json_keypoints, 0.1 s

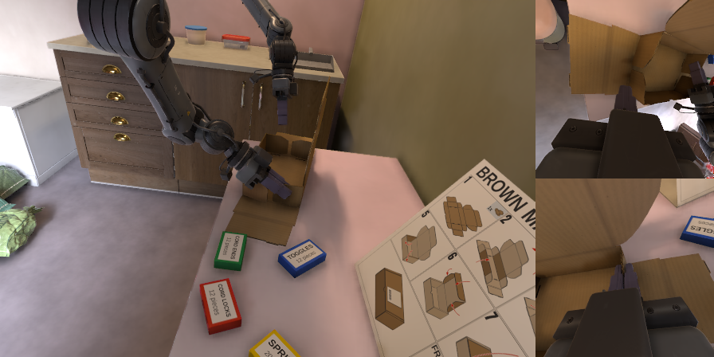R 252 -122 46, 84 2 -54, -4 -99 -11, 6. L 198 172 107, 18 -41 -89, -8 -91 41, 0. Base. Camera 281 -773 474, -10 85 -52, 98 17 10
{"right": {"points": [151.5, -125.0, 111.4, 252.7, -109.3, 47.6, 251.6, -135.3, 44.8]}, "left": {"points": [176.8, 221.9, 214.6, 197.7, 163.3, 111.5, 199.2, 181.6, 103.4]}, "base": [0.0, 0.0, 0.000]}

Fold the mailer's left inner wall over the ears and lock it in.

{"right": {"points": [154.0, -129.5, 106.2, 255.0, -114.3, 42.5, 254.3, -134.1, 39.8]}, "left": {"points": [175.7, 257.5, 204.0, 205.0, 185.8, 111.7, 207.1, 203.1, 101.2]}, "base": [0.1, 0.0, 0.000]}
